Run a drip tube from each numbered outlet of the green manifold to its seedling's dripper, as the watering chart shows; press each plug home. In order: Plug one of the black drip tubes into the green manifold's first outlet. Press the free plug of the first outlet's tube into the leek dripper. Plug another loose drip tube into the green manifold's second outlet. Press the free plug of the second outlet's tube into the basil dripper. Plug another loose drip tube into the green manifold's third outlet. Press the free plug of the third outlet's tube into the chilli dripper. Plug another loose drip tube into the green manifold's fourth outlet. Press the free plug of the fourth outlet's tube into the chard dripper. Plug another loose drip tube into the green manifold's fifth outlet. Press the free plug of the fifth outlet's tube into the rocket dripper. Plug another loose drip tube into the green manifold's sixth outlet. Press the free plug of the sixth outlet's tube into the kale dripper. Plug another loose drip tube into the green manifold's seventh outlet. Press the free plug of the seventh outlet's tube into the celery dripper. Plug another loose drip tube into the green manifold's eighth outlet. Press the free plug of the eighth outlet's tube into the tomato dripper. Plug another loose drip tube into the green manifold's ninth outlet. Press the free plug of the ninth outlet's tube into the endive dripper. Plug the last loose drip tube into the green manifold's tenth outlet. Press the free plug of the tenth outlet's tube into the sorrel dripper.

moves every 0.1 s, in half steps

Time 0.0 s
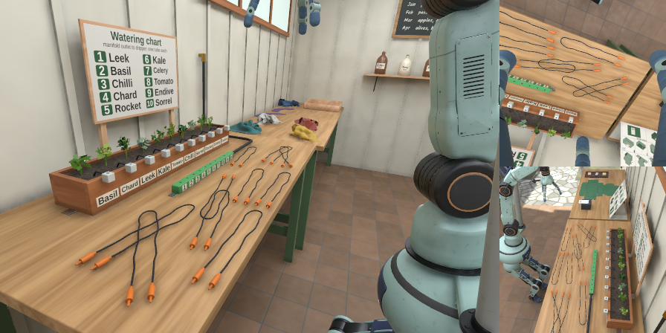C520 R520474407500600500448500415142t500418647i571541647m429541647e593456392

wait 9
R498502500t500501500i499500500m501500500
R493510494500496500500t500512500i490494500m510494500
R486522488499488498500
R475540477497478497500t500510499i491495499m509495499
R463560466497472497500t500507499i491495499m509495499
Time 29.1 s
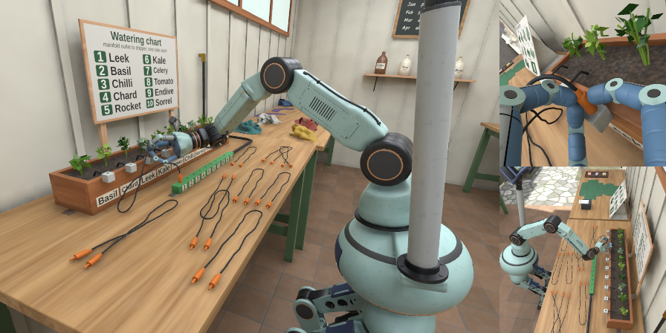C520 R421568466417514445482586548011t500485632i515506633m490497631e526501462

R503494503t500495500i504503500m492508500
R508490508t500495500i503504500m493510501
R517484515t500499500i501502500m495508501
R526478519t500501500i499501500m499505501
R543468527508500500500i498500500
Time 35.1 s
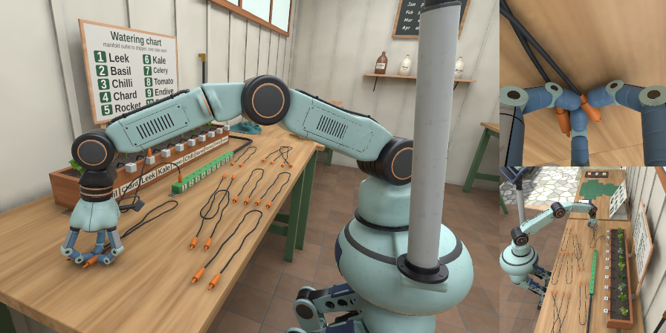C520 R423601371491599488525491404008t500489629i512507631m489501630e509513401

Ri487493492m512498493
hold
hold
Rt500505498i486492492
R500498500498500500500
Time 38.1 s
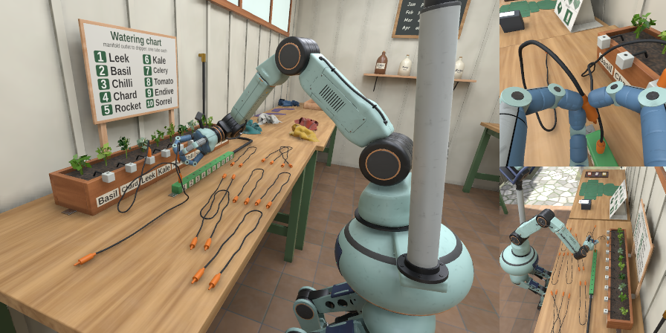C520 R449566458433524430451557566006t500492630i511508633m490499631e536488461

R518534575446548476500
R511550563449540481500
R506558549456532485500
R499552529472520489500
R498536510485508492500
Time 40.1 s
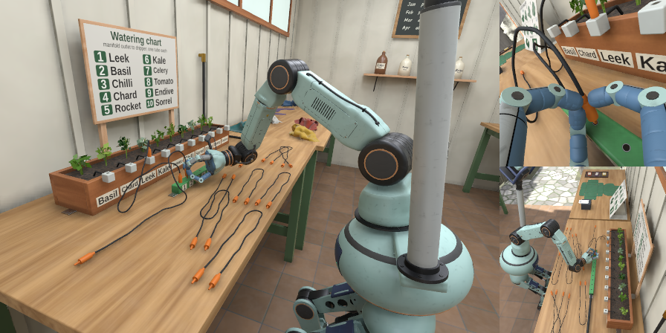C520 R450585472417512445475580555006t500491630i512508633m490499631e532502472

R500518502
R500524500
R500528500
R498534500500500498500
R496530501i484493490
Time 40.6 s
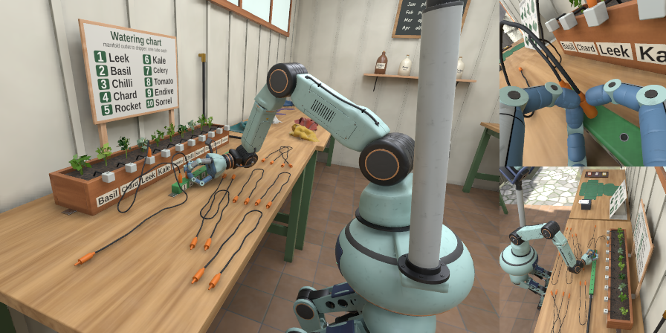C520 R450588472417512445475580555008t500488631i512505632m491495631e531505473

Rt500509495m512503492
hold
hold
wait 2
R496512499t500508496i486495491m509501493
R498506500t500503499i493499495m503504497
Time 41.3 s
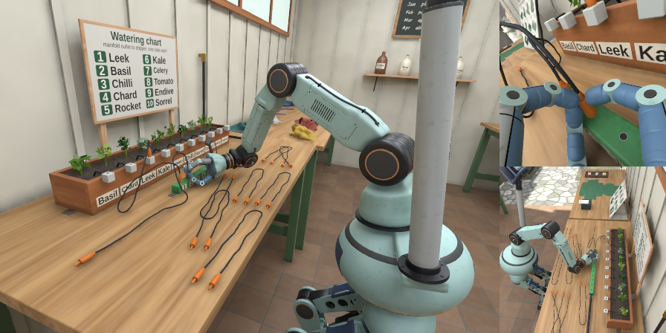C520 R450588472417512445476580555008t500488631i512504633m491495631e531505473

R500500500t500496501i500503499m495508500
R501494502t500494502i503504500m492510502
R504488507t500493502i503504500m491510503
R508486510t500496501m493510503
R517484515t500499500m496509502
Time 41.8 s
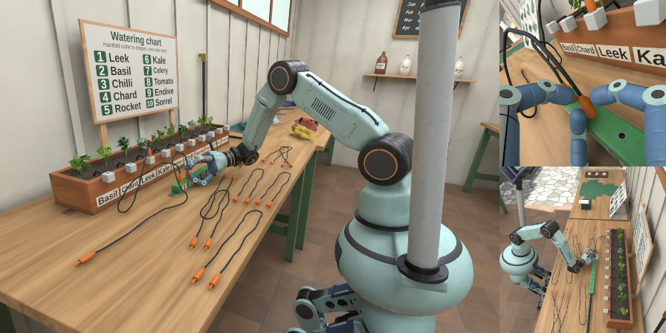C520 R451586473417512445476580555021t500481633i515509633m482505632e533503473

R529478518m500506501
R545472526506502500500m503502500
R558464533515502500500i500499500m503499499
R566448540530494504500
R564434539546484507500
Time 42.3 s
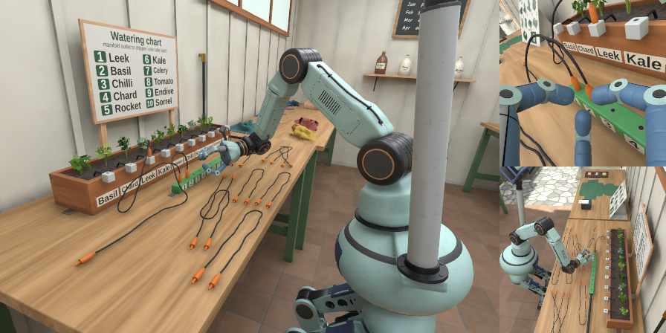C520 R464577481417518447475572564021t500482632i516509633m484510633e543492473

R540436514555472510500m501499500
R510448484559458511500
R483466452557448512500
R469482434552444513500
R463490425548442514500
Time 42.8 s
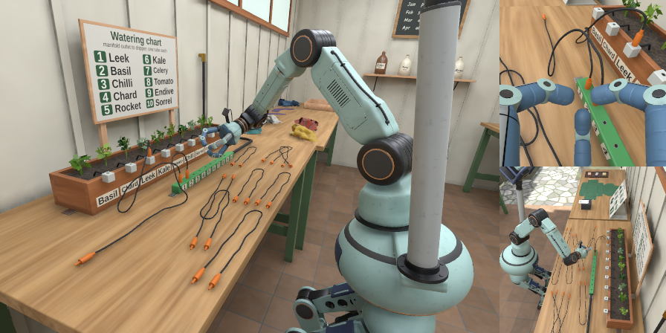C520 R467566474437540434441530575020t500482632i516509633m484509633e546482465

R461492418546440516500
R458496413543440517500
R457498411541440519500
R455500408540440521500
R453502408540440522500
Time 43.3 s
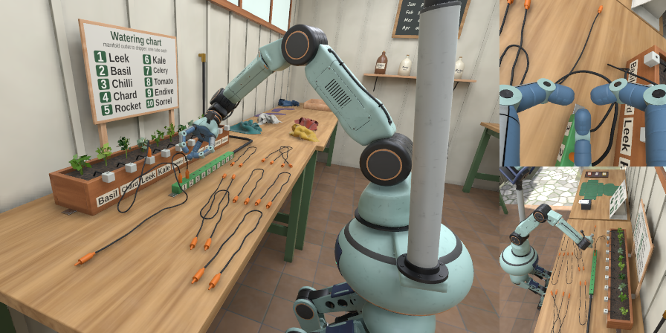C520 R456565450468561428407493535020t500482632i516509633m484509633e538481453

R452504403538438522500
R453504401535438523500
R451506401535438525500
R451506399532438527500
R452508397532438527500
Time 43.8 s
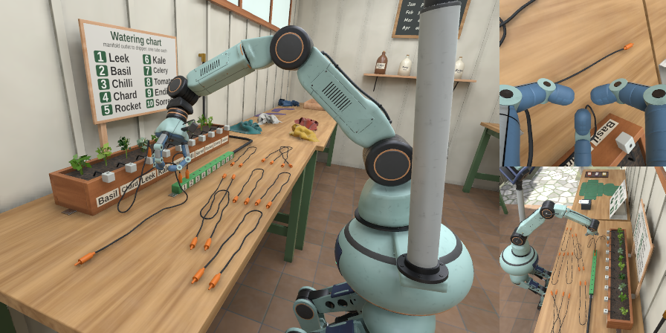C520 R444567424492580440409469472020t500482632i516509633m484509633e528485439

R452510395532438529500
R450514395532438529500
R450518395532438529500
R450524395529438530500
R451528393531438531500
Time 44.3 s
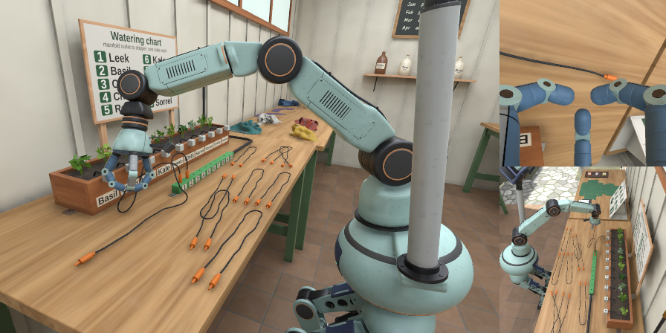C520 R431572396497593463453467419020t500482632i516509633m484509633e518494422

R452538395532438529500
R455550400530442526500
R465562419528450521500
R475566442523462514500
R485554469516476508500
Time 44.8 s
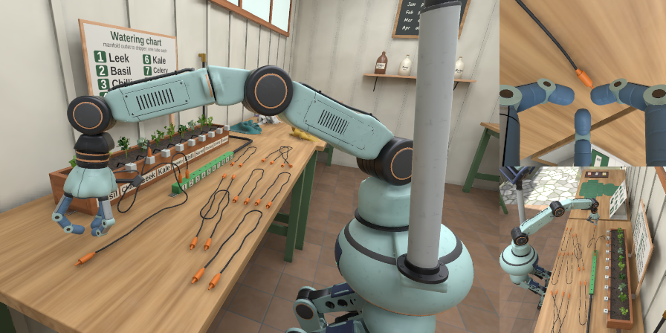C520 R421586373490599487505487401020t500482632i516509633m484509633e510510403

R492538490507490504500
R499518498502496500500
hold
hold
hold
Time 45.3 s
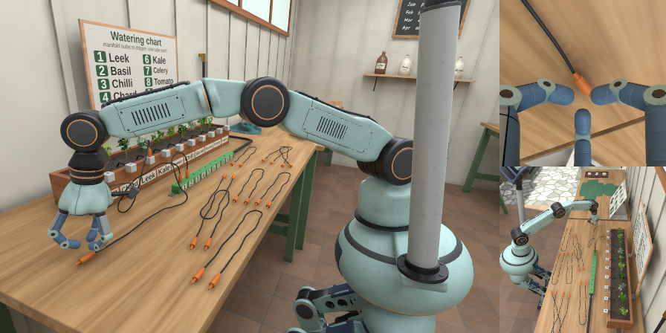C520 R420591371490599490510491401020t500482632i516509633m484509633e509514401

R499520506t500496500i504503500m496502500
R496538509
R494546507i503502500
R494542500500500502500
R496524499
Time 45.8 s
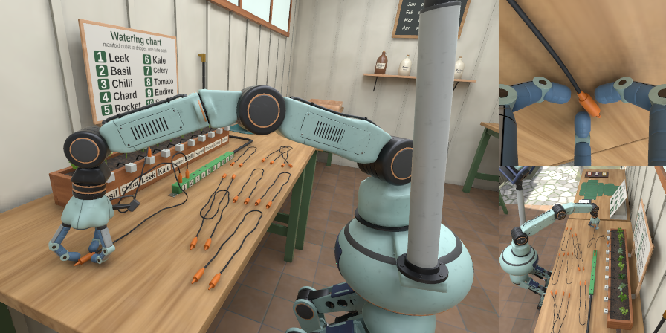C520 R418600372489599489510491401028t500478632i519511632m481511633e507518401

R500508500
Rt500499501
hold
R500504500t500504502i497498501m504498500
Rt500504501
Rt500504501i496498500m504498500
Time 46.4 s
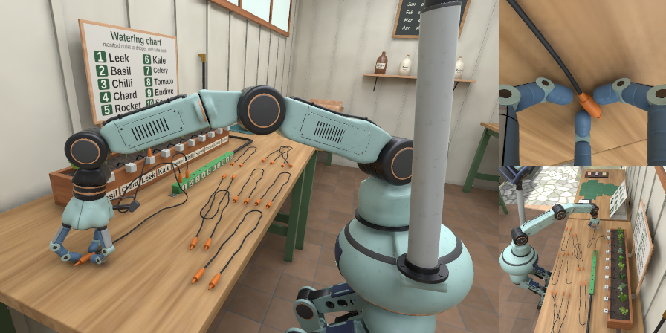C520 R418600372489599490510491401022t500481632i517510633m483510633e507518401

Rt500503500i496497500m505498500
Rt500503501i496497500m504498500
Rt500503501i496497500m505497500
Rt500499500i499500500m501499499
Rt500503498i494496496m506497496
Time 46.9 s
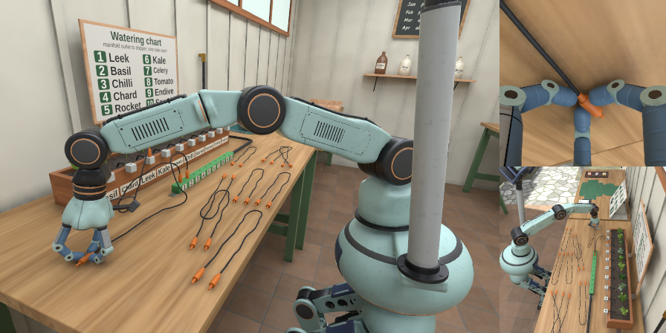C520 R419600372489599489510491401014t500485632i514508633m487506633e507518401

Rt500507496i489494493m511495493
Rt500509495i486492491m513493491
hold
Rm512496492
hold
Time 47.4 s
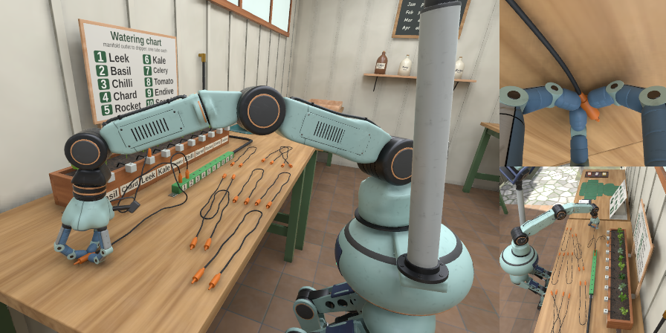C520 R419601372489599489510491401007t500489629i512508631m490500630e507518401

Rt500505498
hold
R500500500
R500490500498504500500
R500472500494508500500
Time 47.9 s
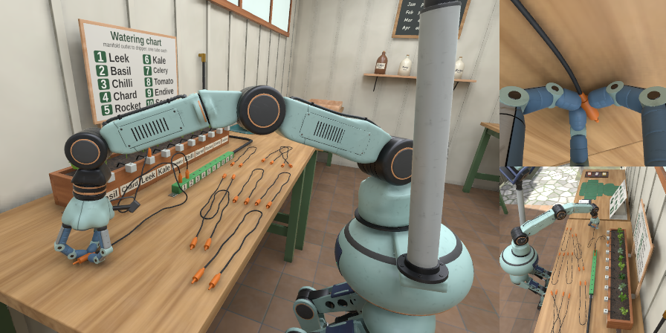C520 R418600372489599489509490401007t500490630i512508632m490500630e508518401

R501440504487518501500
R502412509479526501500
R500392515469538500500
R498384522462550496500
R497388528455556491500
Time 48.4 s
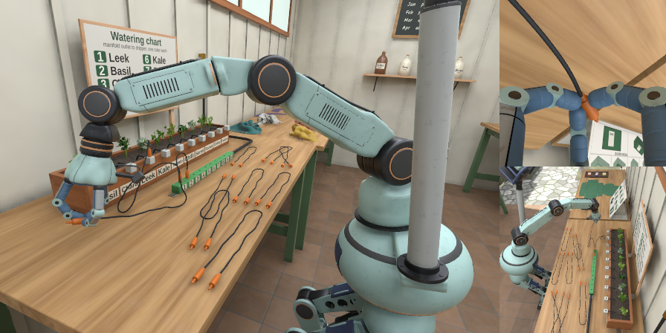C520 R418576375483594471480468407007t500490630i512508632m490500631e514502409

R497400534452558488500
R496416540450558485500
R495428542449560481500
R493444544448556477500
R493452546449556475500
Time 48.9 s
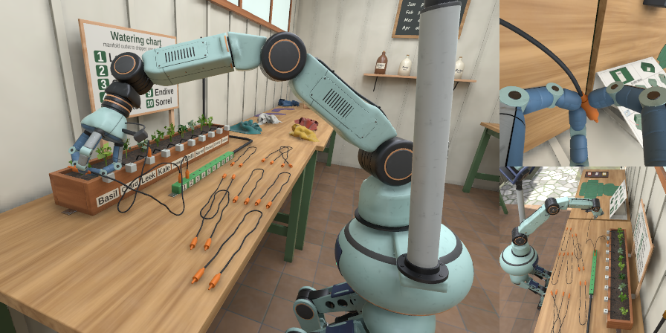C520 R417553384472578443432442454007t500490630i512508632m490500630e520491422

R493464546449554473500
R495470546448552470500
R494478548448550470500
R494482550446550470500
R492486548446548468500
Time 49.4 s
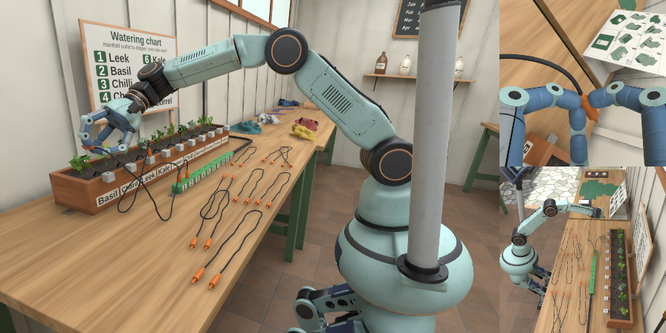C520 R414545397458555428411459520007t500490630i512508632m490500630e524487432

R492490548445546465500
R494494548444546467500
R494496548442546467500
R492500548442542467500
R491504545442542467500
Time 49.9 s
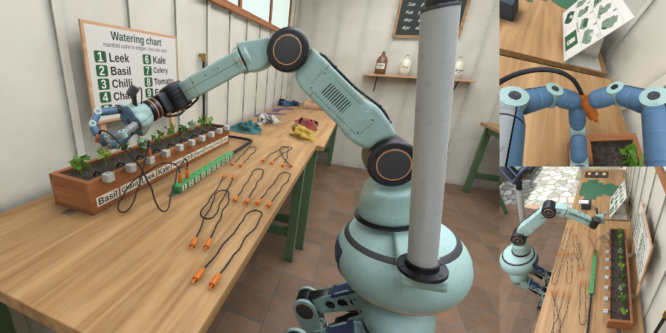C520 R412542410441532426425511565007t500490630i512508632m490499630e526486438

R491510545440540468500t500505497i488490491m512500493
R491514543440540468500
R489526545438538468500
R485536542440536468500
R483556535446532470500
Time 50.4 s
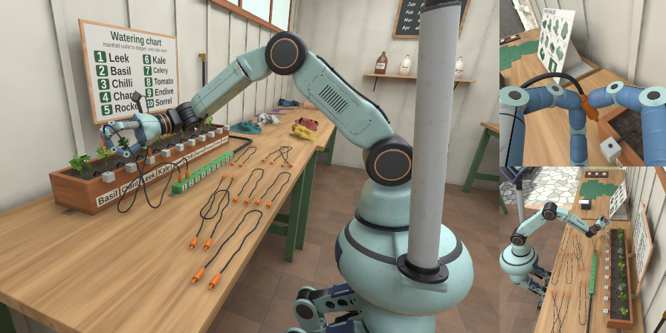C520 R408547422423514438462568563007t500490630i512508632m490499631e525489441

R483564527456526477500
R488556515473516485500
R493540504488508491500t500506497i486491491m512499493
R498518500t500503499i490493495m509501496
R500506500i490493494
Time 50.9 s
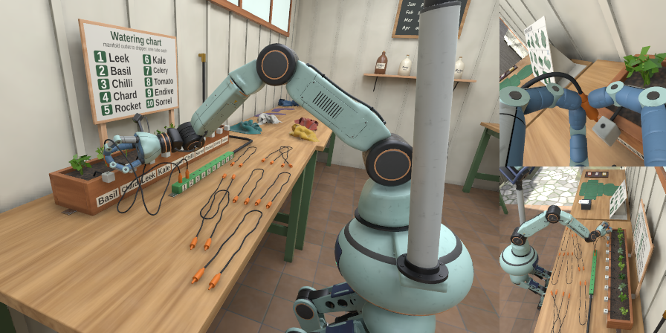C520 R405560426417512446480585549007t500490631i512508632m490499631e521495442

R500500500t500504498i489492493
Rm510501495
hold
hold
hold
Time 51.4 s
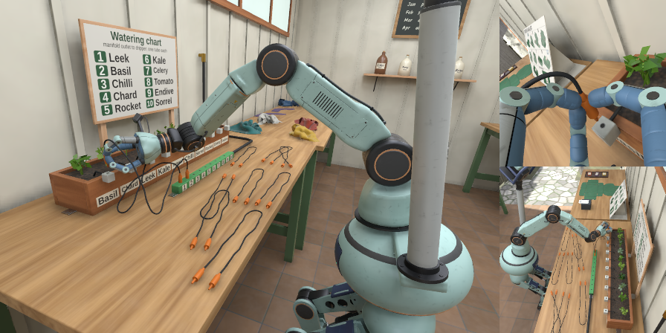C520 R405560426417512446480585549007t500490631i512508633m490499632e521495442

R500504502500500502500
R500510502497498503500
R500512502497498503500
R501512502
R500512500500500502500
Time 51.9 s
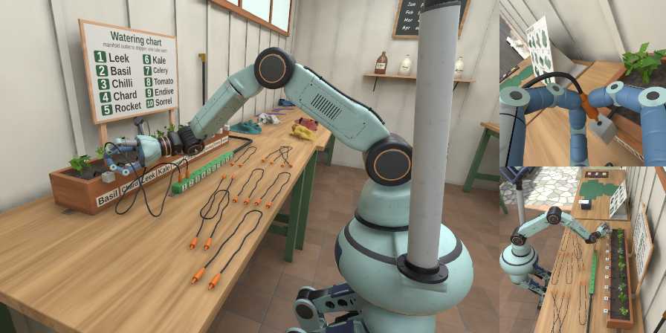C520 R405562427417509445478585548007t500490631i512508633m490499632e520497443

R499512498
R497510495
R497508495
R499510498
R500512500
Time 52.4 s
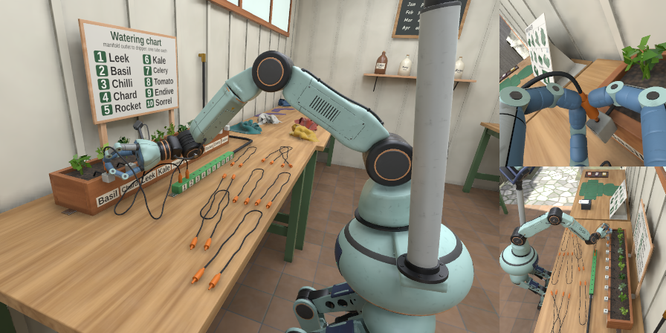C520 R405564426417509445477585548007t500490631i512508633m490499632e518499443

R500518502
R500524500t500505497i487491492m511500494
R500528500t500507496i486491491m512500492
R500530500t500509494i485492489m513500491
R500528502
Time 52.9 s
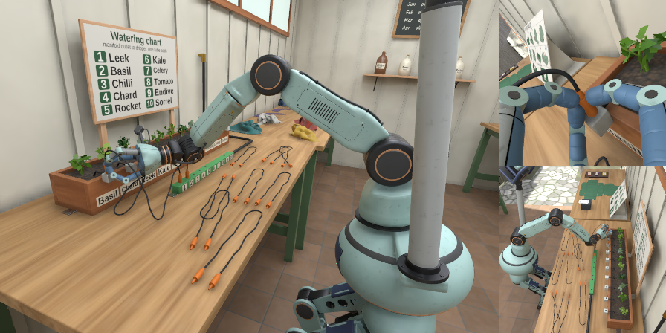C520 R405568426417508445476584548007t500488632i513505633m491497632e517502443

hold
Rt500510494i484493490
hold
Rt500507496i488495493m509501494
R498512500t500503499i496498498m503500498
R500506500t500499500i501501500m499501500
R500502500t500497500i502502500m497502500
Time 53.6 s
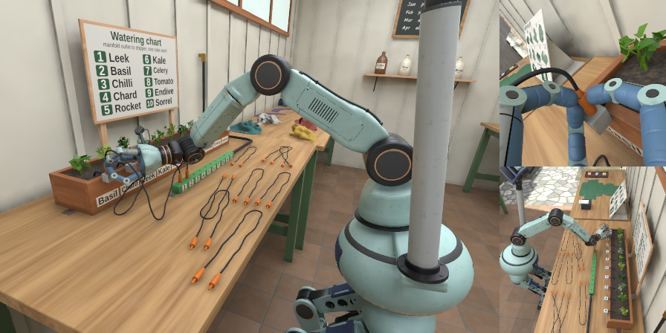C520 R405568426417509445477585548010t500486632i514505633m490497632e517501443

R500498500t500495500i504503500m496503500
R503494503t500494500i503504499m491509500
R510488509t500497500m494510501
R518484517t500500501i499501500m497508501
R528480521t500502500i499500500
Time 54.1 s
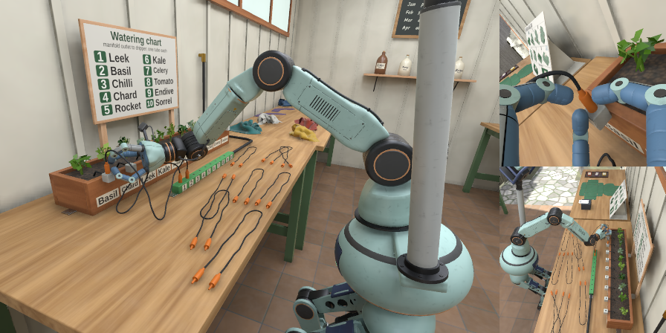C520 R408565429417509445477585548021t500481633i517509633m483507632e519499444

R543474527508500500500t500501500m501502500
R557464535520498501500
R566446541540494506500
R566434540557486512500
R554442524565478519500
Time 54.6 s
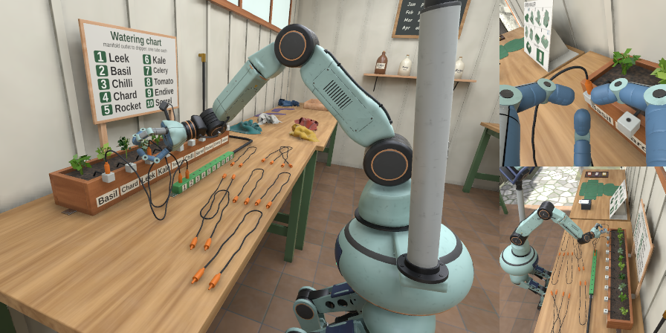C520 R424553438419521445468563571020t500482632i516509633m484508632e532483446

R541456508567472519500
R537474491568468517500
R539488477566464515500
R543498468564460514500
R544506464564458514500
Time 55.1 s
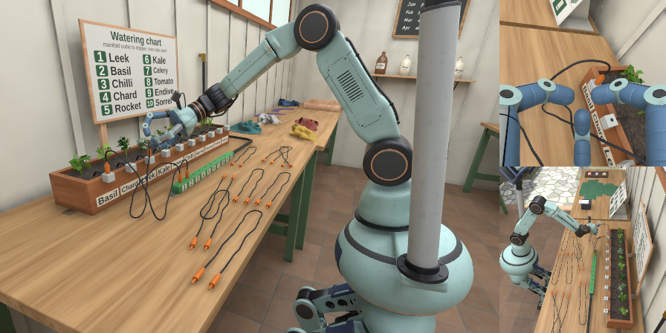C520 R435549433432545441437506577020t500482632i516509633m484509632e543472441

R545512462560456515500
R546512458558452515500
R546516458556450514500
R546518456556448514500
R544518457552448515500
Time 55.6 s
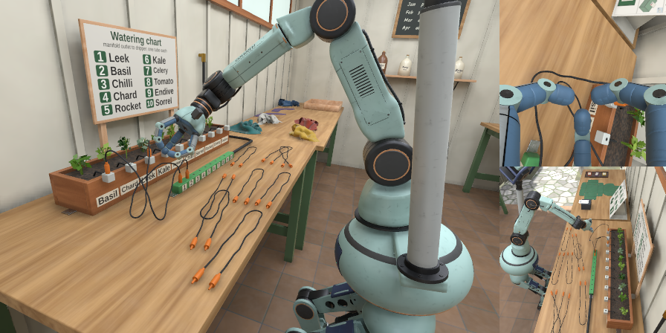C520 R448554422450567445414462533020t500482632i516509633m484509632e550466435

R544520456550444515500
R546522456548442514500
R544522456546442514500
R544522456544440513500
R544524456542438515500
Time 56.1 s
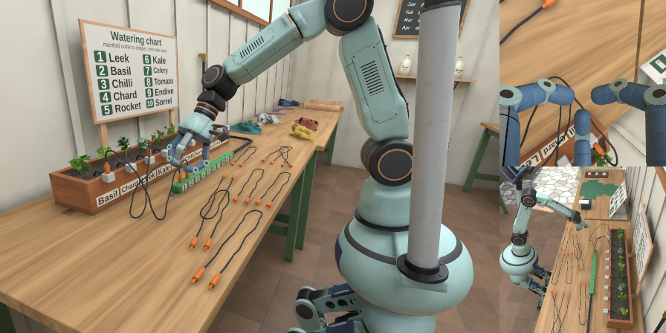C520 R461560410466583455422449465020t500482632i516509633m484509632e556463429

R542528457540436514500
R542528457538436512500
R541532459536434511500
R539534458534432513500
R539538458532432510500
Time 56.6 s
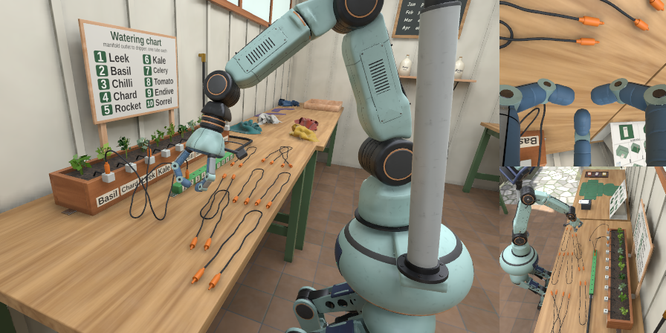C520 R472569399479593469468463413020t500482632i516509633m484509632e558461424

R539542460531430510500
R536548464529430507500
R534556465528430505500
R528564472522438502500
R520566478519448499500
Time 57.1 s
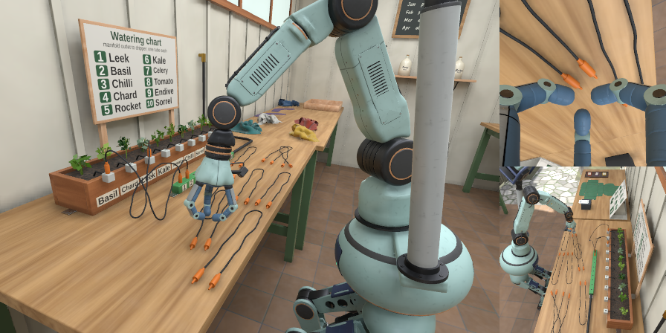C520 R482585390489598482529486405020t500482632i516509633m484509632e552464420

R512552486513466497500
R503536495507482498500
R500518500
R500506500502498499500
hold
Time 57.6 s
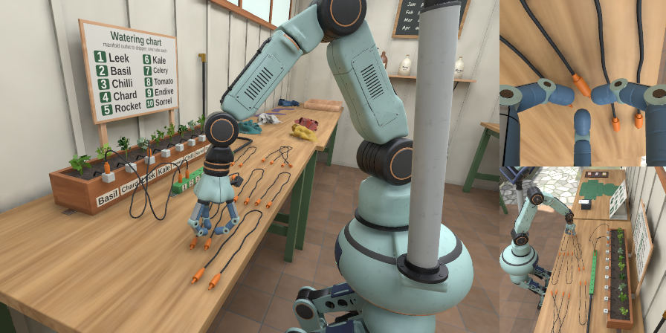C520 R483591389493599487541491409020t500482632i516509633m484509632e546467417

hold
R495518503500502500500t500496500i503502500m496503500
R493536504
R491544504i503502500
R492540500498502501500
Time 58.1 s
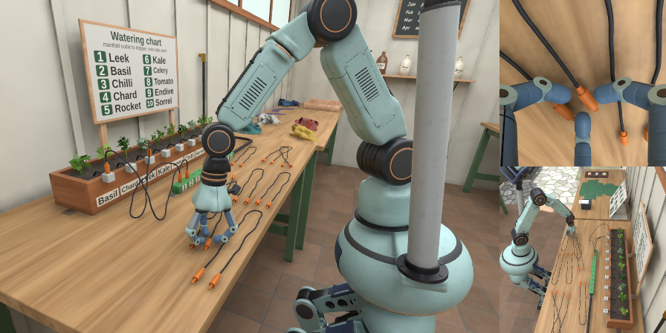C520 R481599390493599487540491409028t500478632i519511633m481511632e541470416

R498526500
hold
hold
Rt500498502
Rt500504502i497498501m504498500
hold
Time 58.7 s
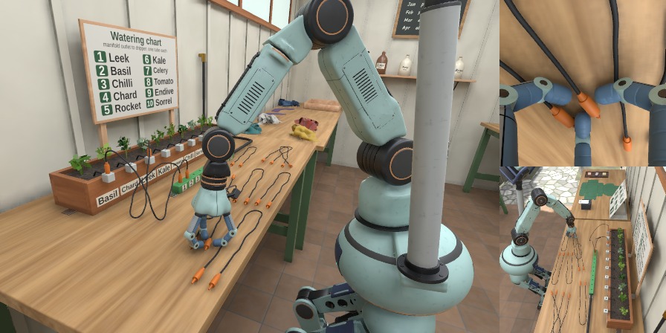C520 R481600390493599486540490409027t500479631i518511632m481511632e540472416

R500506500500500500500i496498500m504498500
Rt500503501i496497500m504498500
Rm504498500
Rt500502501i497497500m504498500
R500504498t500503501i501500501m499500500
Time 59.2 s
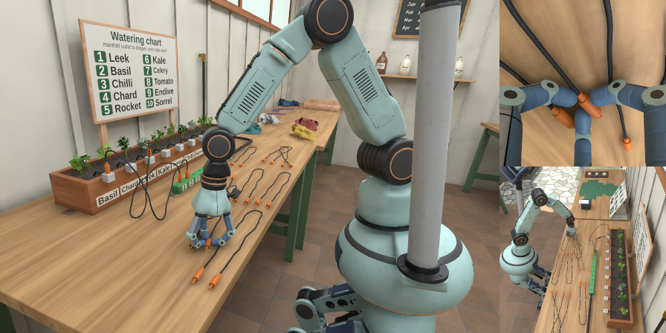C520 R481600390493599487540491409016t500485632i514508632m486508633e540472416

Rt500499500i499500500m501499499
Rt500502498i495497497m506497496
Rt500505496i490494494m511494493
Rt500508495i487493491m513493491
Rt500507496i488493492
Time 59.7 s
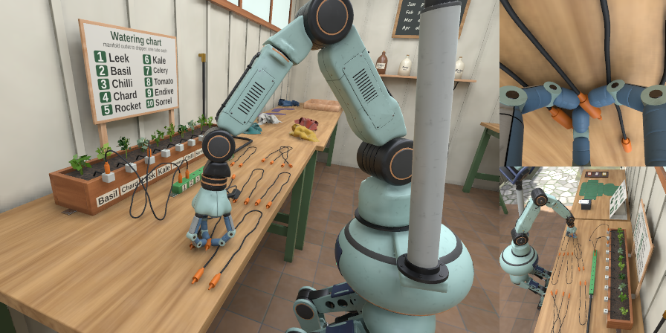C520 R481601390493599486540490409009t500489630i513507631m489503630e539472416

Rm511497493
Ri487493493m510498494
hold
R498500500t500505498m510498494
R498490500498506500500
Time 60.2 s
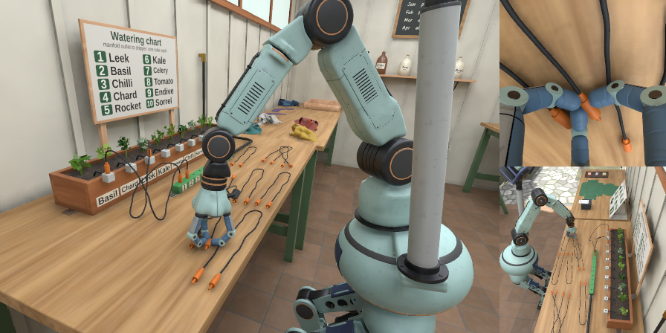C520 R481601390493599486540490409008t500489630i513508631m490501630e539472416

R500474502494516499500
R499452510490534498500t500503499i490494495m508500496
R498434518484550496500
R495430528481560493500
R493434537478568488500t500504498i489492493m509500495
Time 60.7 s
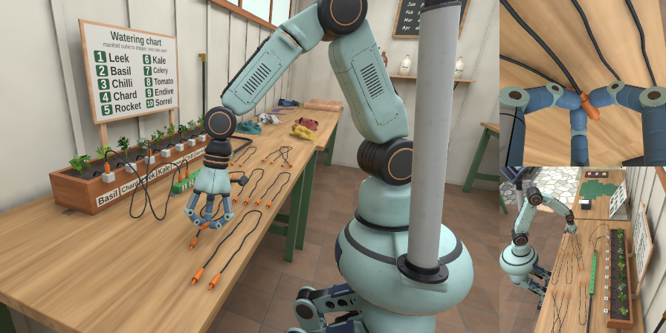C520 R480587393490597479505479402008t500490631i512509633m490501631e549466420

R489442545475572483500t500505496i488492491m510499493
R488452548475570483500t500506496i487491490m511499492
R487460550474568481500
R489466553472568480500
R488472557472568480500m511499493
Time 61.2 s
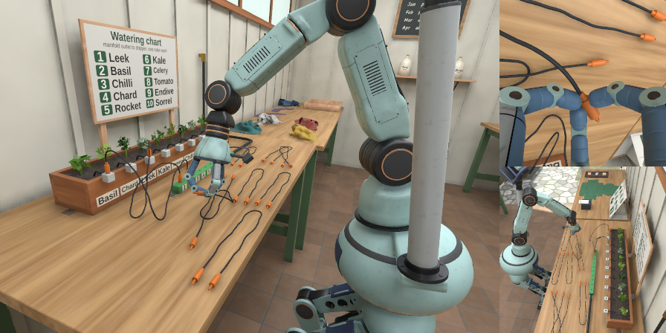C520 R477574406486592463441463429007t500490630i512509632m490501631e555463427

R487474561472568479500
R486478563469566478500
R486482563466564479500
R485486566466564479500
R485488568464564479500
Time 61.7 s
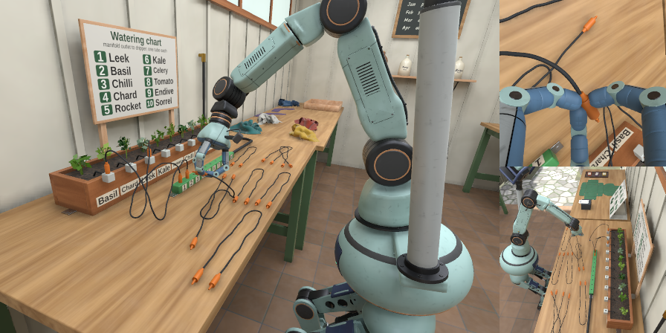C520 R473568423476582448406467490007t500490630i512509632m490500631e555464433

R485490568462562478500
R484492570460562479500
R484494570458560479500
R484496572454558480500
R483496574451558481500
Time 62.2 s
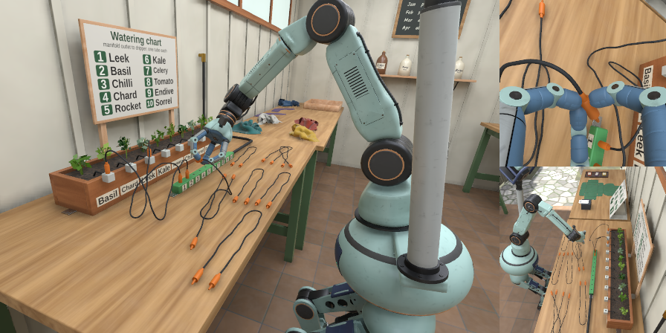C520 R468565442459566437414495551007t500490630i512509632m490500631e551468443

R483498574451556483500
R483502574449554483500
R481506576446550484500
R480510578441548487500
R478516577439548489500
